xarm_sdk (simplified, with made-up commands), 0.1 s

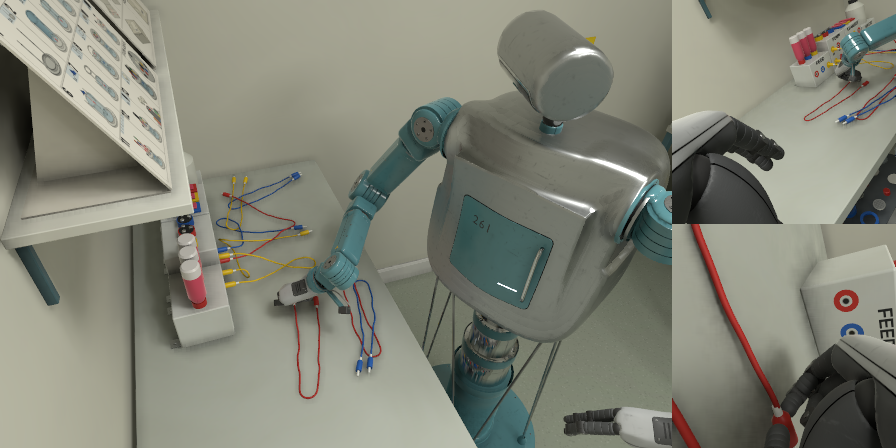R 372 -388 10, -25 -47 -85, 89 -47 0, 2, tips 18 34 106, 18 58 107, 7 43 71. L 292 327 250, -18 -34 -92, -64 75 -15, 96, tips 15 12 123, 21 -106 124, 4 -106 125. Base. Camera 854 321 978, -51 -57 -64, -74 67 0
right.set_servo_cartesian([372.4, -388.4, 9.6, -179.9, 32.0, 62.3])
right.set_gripper_position(18)
right.move_thumb(18.1, 33.6, 105.8)
right.move_index(18.4, 57.9, 107.3)
right.move_middle(6.6, 43.3, 71.1)
left.set_servo_cartesian([291.8, 327.2, 250.3, -170.8, -20.5, -143.0])
left.set_gripper_position(850)
left.move_thumb(15.2, 12.0, 123.1)
left.move_index(21.2, -105.7, 124.2)
left.move_middle(4.1, -106.2, 125.3)
base.move(0.0, 0.0, 0.0)

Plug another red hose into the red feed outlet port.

right.set_servo_cartesian([372.4, -389.1, 27.2, -179.9, 32.0, 62.2])
right.set_gripper_position(5)
right.move_thumb(18.0, 36.6, 103.8)
right.move_index(19.5, 53.4, 104.8)
right.move_middle(6.6, 43.3, 68.1)
left.set_servo_cartesian([291.7, 327.3, 250.0, -170.8, -20.5, -143.0])
base.move(0.0, -0.1, 0.0)
